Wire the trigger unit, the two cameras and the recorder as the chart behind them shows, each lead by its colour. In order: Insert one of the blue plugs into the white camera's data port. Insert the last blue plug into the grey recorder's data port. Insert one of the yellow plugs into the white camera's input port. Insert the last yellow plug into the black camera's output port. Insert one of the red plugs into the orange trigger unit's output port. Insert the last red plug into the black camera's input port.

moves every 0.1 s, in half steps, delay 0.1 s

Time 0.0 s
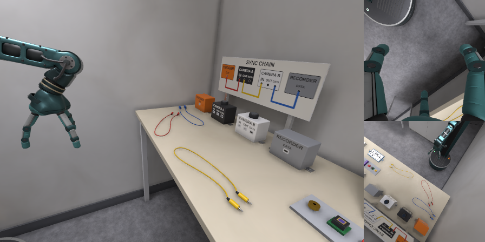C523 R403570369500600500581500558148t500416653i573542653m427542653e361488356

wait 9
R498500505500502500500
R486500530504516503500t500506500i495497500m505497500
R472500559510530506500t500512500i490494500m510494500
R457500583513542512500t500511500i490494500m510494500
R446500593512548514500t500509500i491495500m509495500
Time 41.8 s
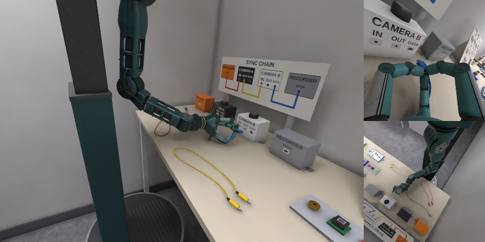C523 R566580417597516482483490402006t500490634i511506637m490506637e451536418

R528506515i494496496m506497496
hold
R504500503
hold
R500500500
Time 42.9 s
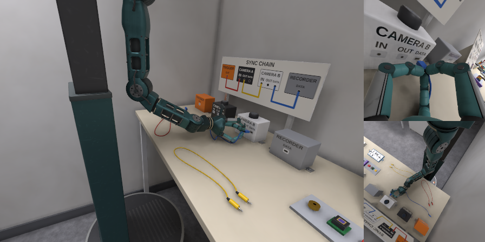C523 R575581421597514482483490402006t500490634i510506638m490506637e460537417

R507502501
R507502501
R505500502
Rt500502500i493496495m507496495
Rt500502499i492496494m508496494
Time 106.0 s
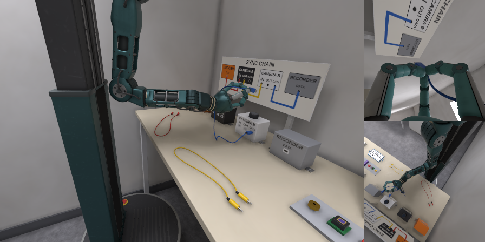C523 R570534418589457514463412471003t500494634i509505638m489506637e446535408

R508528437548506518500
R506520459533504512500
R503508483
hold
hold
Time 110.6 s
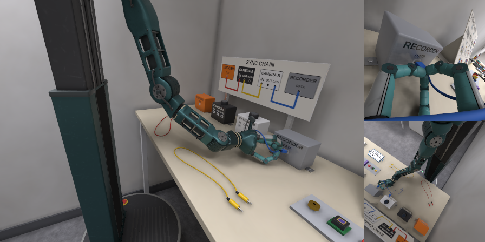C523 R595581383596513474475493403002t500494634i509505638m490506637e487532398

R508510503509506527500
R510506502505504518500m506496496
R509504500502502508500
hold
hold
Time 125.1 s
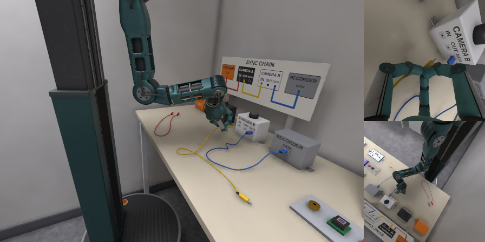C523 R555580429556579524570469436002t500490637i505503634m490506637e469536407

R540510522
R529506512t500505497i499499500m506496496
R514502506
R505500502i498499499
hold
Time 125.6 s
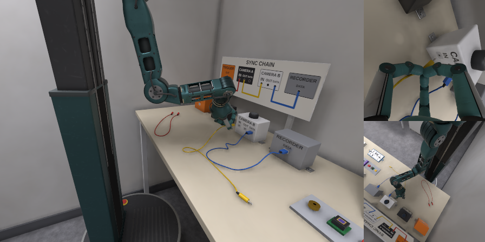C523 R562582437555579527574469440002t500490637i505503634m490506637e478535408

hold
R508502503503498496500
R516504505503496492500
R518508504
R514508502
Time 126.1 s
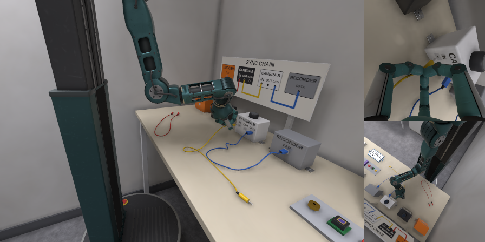C523 R564582437556578528574468441002t500490637i505503634m490506637e479535408

R511508499
R509506500
R507504501
hold
hold
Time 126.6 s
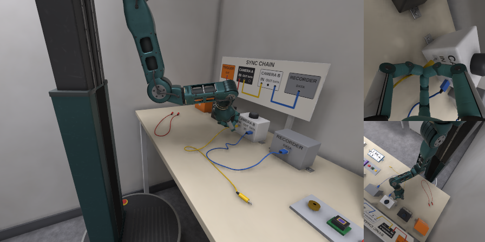C523 R567584437557577529574467441002t500490637i505503634m490506637e481535408

R501498502
hold
hold
R505500502
R509500504
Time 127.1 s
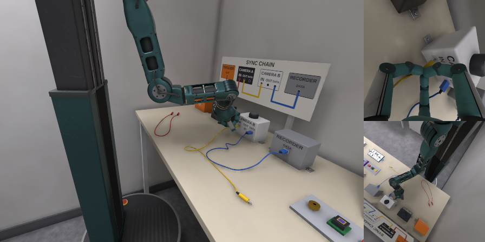C523 R567583438557577529574467441002t500490637i505503634m490506637e482534408

R513500507
R513500507t500506496m507496494
R515498508i497498498m508495494
R516496510i496498498
R518494509t500507496
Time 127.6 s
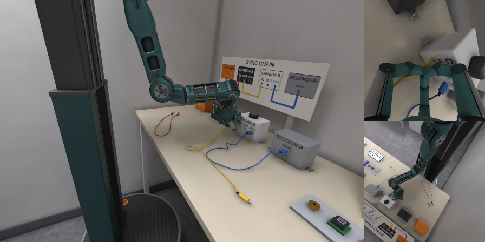C523 R569584439557577528574467441002t500489637i505503634m490506637e484534408

R518496509
R517498507
hold
hold
R512498505
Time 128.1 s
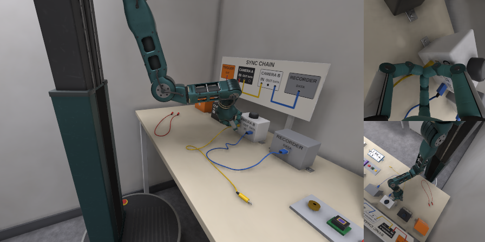C523 R570583439556578528574468441002t500489637i505503634m490506637e485534409

R506500504
R502500499
R497502499
R496502497
Rt500506496i497498498
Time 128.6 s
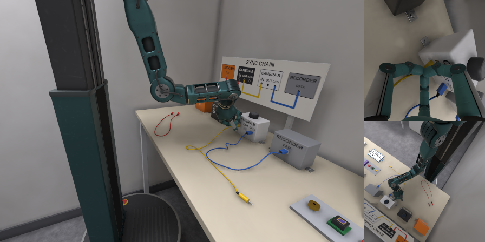C523 R570583439557577529574467441002t500490638i505503634m490506637e484534408

Ri498499499m507496495
hold
Ri498499498
Rt500502497i501500499m504498496
R497498499t500496498i507504501m498501498
R495492498t500492499i510506502m494503499
R489486497t500492500m494504499
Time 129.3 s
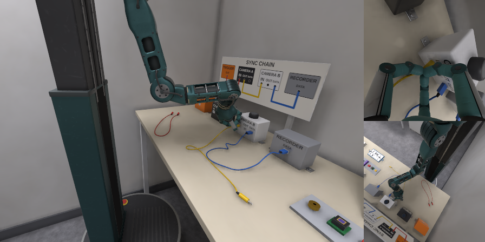C523 R570583439557577529574467441003t500489637i506504634m490506637e484534408

R487478493m495503500
R482472491
R472456485
R463448481i501501500
R472460485t500501500
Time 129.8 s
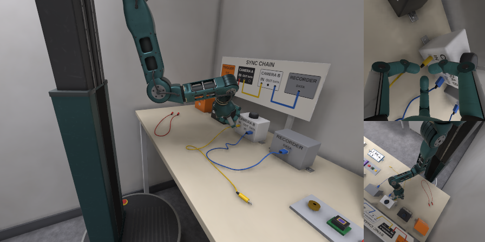C523 R565577437557577529574467441020t500481637i515509636m484509636e480535408

hold
hold
hold
hold
hold
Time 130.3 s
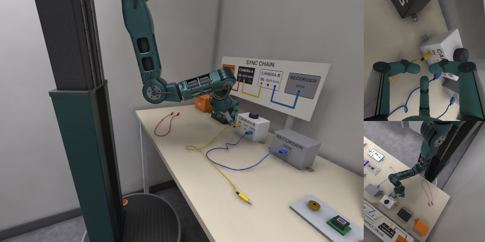C523 R562572435557577529574467441020t500482637i516509636m484509636e477535407

R497504463500518500500
R493508425499536503500
R488510394500550504500
R487510383502556504500
R485512379502560504500
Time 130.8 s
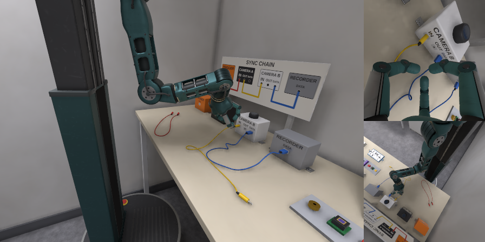C523 R561573422560578516561468427020t500482637i516509636m484509636e472536406

R485512382499558503500
R484510380499558503500
R481510379499560503500
R481510379499560503500
R479512380498560501500
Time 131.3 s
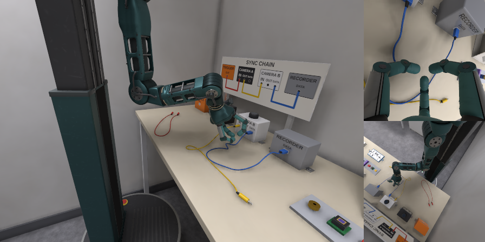C523 R556576390559580486517471406020t500482637i516509636m484509636e465537406

R478516379498560501500
R476520379500560500500
R476524382500558500500
R472528388500554500500
R474530405498546501500
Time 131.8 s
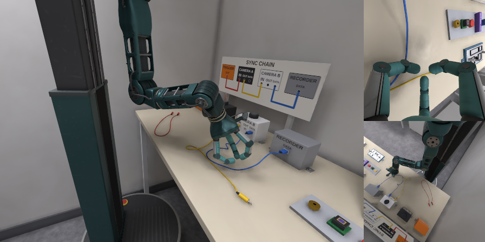C523 R550581359543580459468471410020t500482637i516509636m484509636e466537405

R480526430498536501500
R489516461498520501500
R495506487
hold
hold
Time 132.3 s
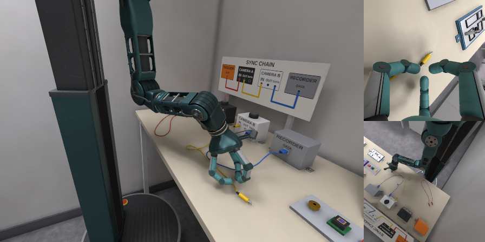C523 R545586343531580449446470421020t500482637i516509636m484509636e468536402

hold
R503502496500486500500
R506506490500476500500
R511512481500480500500
R516520478
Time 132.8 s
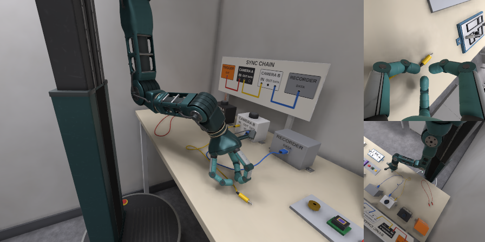C523 R545586342535580452453470417020t500482637i516509636m484509636e469536401

R515524481
R510524488
R504520494
R502514499
R500506500
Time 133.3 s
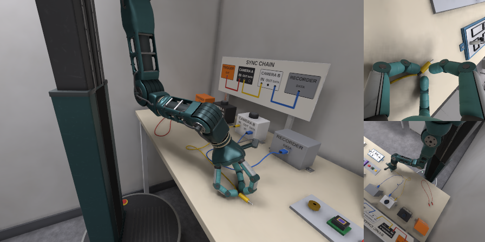C523 R548592338536580453456470415020t500482637i516509636m484509636e473535397

hold
Rm501500501
hold
Rt500503500i498499500m502499500
R500502500t500505500i496498500m505497500
R500504500t500505500
Rt500505500i496498500m504498500
Rt500504500i496498500m504497500
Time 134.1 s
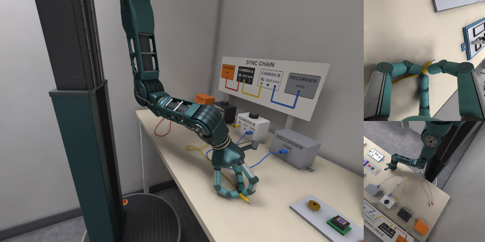C523 R548593338536580453456470415012t500486637i513508636m488507637e473535397

Rt500504500i496498500m504498500
Rt500500499i496497500m500500499
Rt500499499i496497500m500500499
Rt500503498i498499498m504498497
R500504500t500505498i496498497m507496496
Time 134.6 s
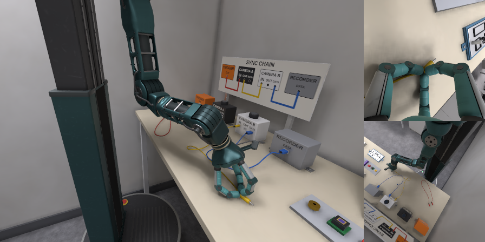C523 R548593338536580453456470415006t500489637i509505637m489507637e473535397

hold
R500502500t500505497i497498498
R500492500t500506496i497498498m508496495
R502482499t500506496i497498498m508495494
R502468499m508496495
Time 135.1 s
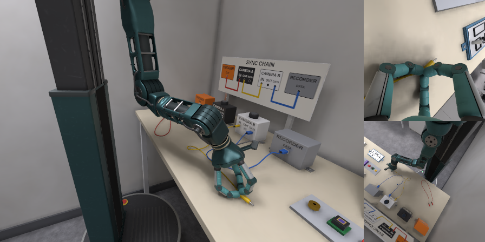C523 R548592338536580453456470415002t500490637i506503634m490506637e473535397

R500462500t500504497i499500500m506497496
R498472501t500505497
Ri499499499m507496495
hold
hold
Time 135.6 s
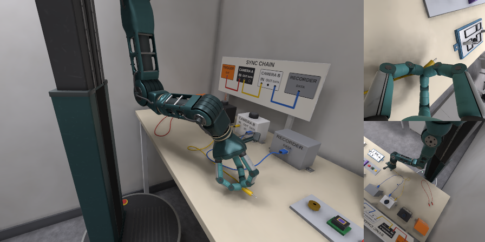C523 R548586338536580453456470415002t500490637i506503634m490506637e472535397

hold
R502488535499490498500
R503476572497480499500
R502470605496472500500
R498474614496470500500t500506496i498499499
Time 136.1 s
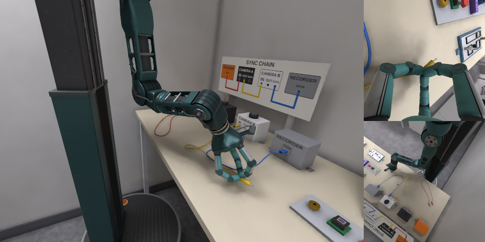C523 R549583348541580455464469412002t500490637i506503634m490506637e470536400

R495482622498468501500i497498498m508495494
R493488623499466503500t500507495m509495493
R490492620501464502500
R487496619502464504500
R487498619502464504500
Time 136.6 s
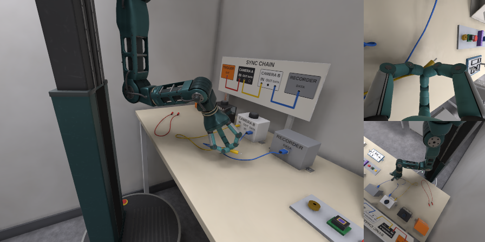C523 R547579379551580468491467406002t500490637i505503634m490506637e459537409

R486498622502462504500
R482502624504460503500
R481502622504460503500
R481502617504460503500
R483502616504460503500
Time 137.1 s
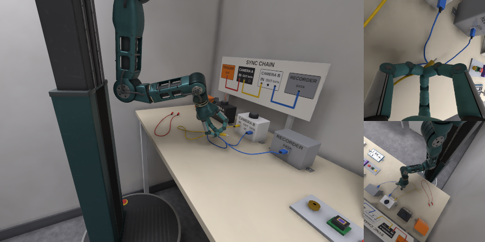C523 R544579411556581486523468408002t500490637i505503634m490506637e450536409

R481504617504460503500
R481504620504460503500
R481502620504462500500
R482502619504462500500
R482502619504462500500
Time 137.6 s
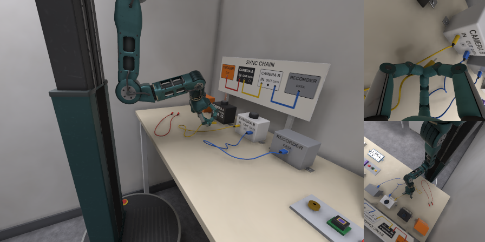C523 R539580441557582507553470421002t500490637i505503634m490506637e452536405

R486500622504464498500
R488498621503466496500
R494496615503470496500
R517502586502480499500
R539508550
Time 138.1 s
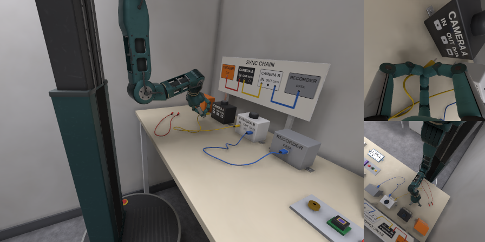C523 R535580472554581525573470439002t500490637i505503634m490506637e463537408

R540510522
R529506512t500505496i499499499m507496495
R514502506
R505498502502500499500
hold
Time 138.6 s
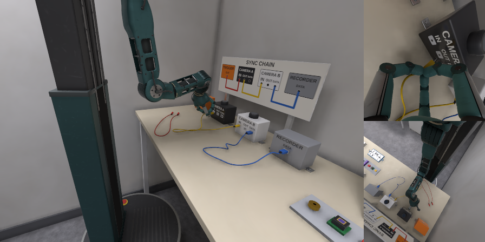C523 R543581477553581526574471440002t500490637i506503634m490506637e472536414

hold
R511502503501500502500
R518506509499502503500
R520508508499502503500
R515508503
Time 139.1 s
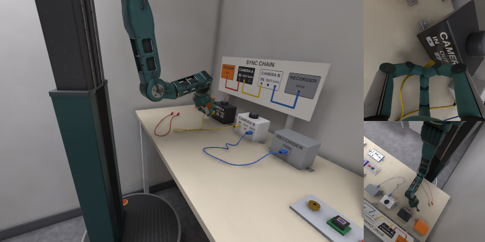C523 R545582478552581526574471440002t500490637i506503634m490506637e473536415

R511508499
R508506498
R507502501
hold
hold
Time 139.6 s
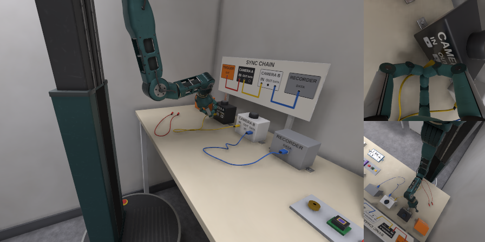C523 R547584478552582526574472439002t500490637i506503634m490506638e475535416

hold
R506500504
R510500506501500497500
R513498507
R515498508t500506496i498499499m508495494
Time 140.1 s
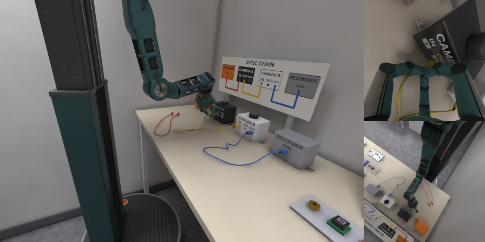C523 R548584478553581526574471439002t500490637i506503634m490506637e476535416

R515500508t500507496i497498498
R518498509m509495493
R521494510
R523494511
Ri497498498
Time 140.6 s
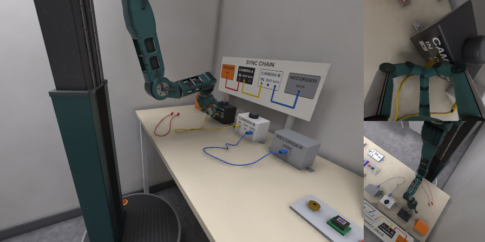C523 R550583479552581526574471440002t500490637i505503634m490506638e478535418

R517498507
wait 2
R512500505
R506500504
R503502501
R499502498
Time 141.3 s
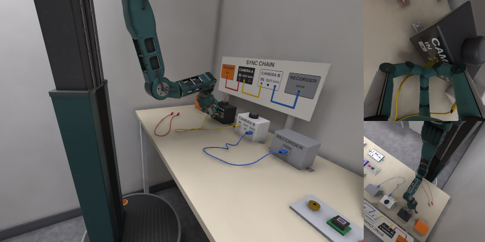C523 R550583479553581526574471439002t500490637i505503634m490506638e478535417

hold
R499500498
Rt500505496i499499499m507496495
hold
hold
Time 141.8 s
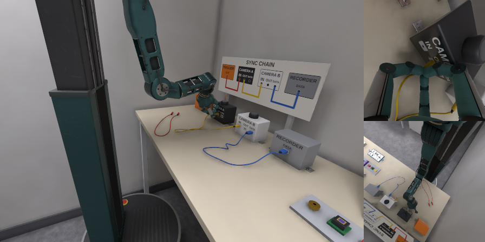C523 R550583479553581526574471439002t500490637i505503634m490506638e477535417

Rt500502497i502501500m504498496
R497498499t500496499i507504502m498501498
R495492498t500492500i510506503m494503499
R491486496t500492500i510506503m493504500
R487480493t500494500i509505502
R482472491t500498500m498501500
R470456486i501501500
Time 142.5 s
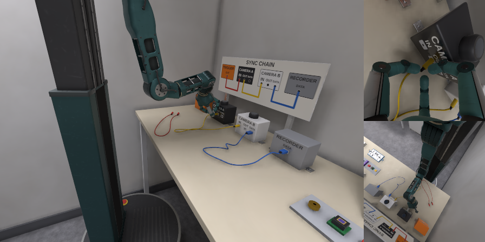C523 R548581478553581526574471439020t500482637i516509636m484509637e476535416

R463446481t500501500i499499500
R472462485
hold
hold
hold
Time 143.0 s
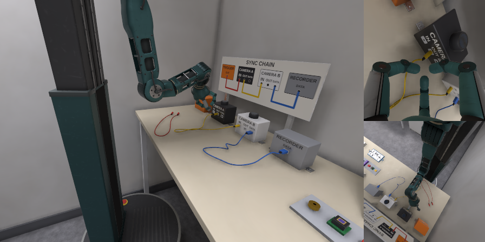C523 R542572475553581526574471439020t500482637i516509637m484509636e472536413

R500500500
hold
R487502505500492500500
R465510516500478500500
R441516526499464498500
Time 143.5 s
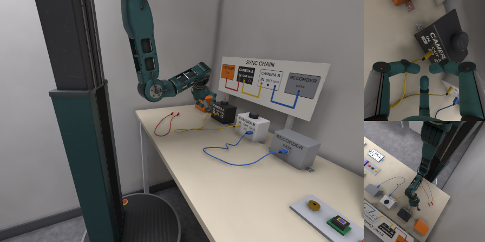C523 R541572476552581527575471441020t500482636i516509636m484509636e471536413

R426520531499454498500
R420520532500450500500
R415520532498448501500
R417520531500448500500
R419522530500448500500
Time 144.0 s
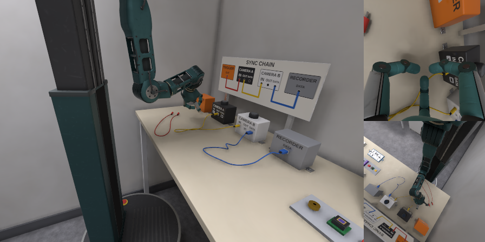C523 R523577484539581544592470473020t500482636i516509636m484509636e467536411

R419526530501448502500
R418526529501450502500
R425526525501454502500
R438524518501462502500
R459518512502474499500
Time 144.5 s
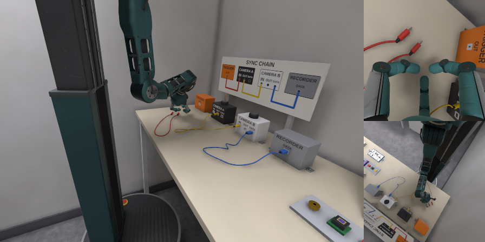C523 R501583491517581557594470515020t500482636i516509636m484509636e466536411

R480510506500486500500
hold
hold
hold
R502462499
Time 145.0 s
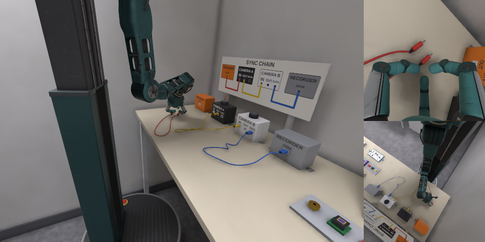C523 R496586493509580559592470527020t500482636i516509636m484509636e466536412

R500424500
R500410500
R498426501
R500452500502502499500
hold
